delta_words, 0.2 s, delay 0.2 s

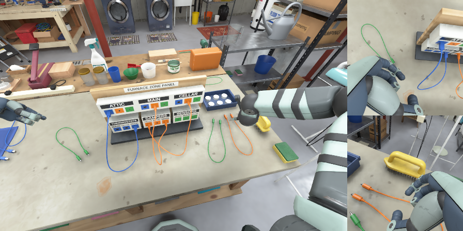R 327 552 457, -22 83 51, 98 18 13, 20, tips 14 17 91, 14 62 92, 6 37 62, -8 34 55. L -385 331 276, 82 57 -8, 46 -72 -52, 19, tips 14 -17 90, 14 -62 91, 5 -36 63, -8 -34 56. Base. Head -8 49. Camera 683, 0 75 66, 100 0 0

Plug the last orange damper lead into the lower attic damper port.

R left 6 down 54 away 78 cw 1 open 1t500500500i500500500m500500500r500500499 L right 0 open 1t500500500i500500500m500500500r500500500 B500500500
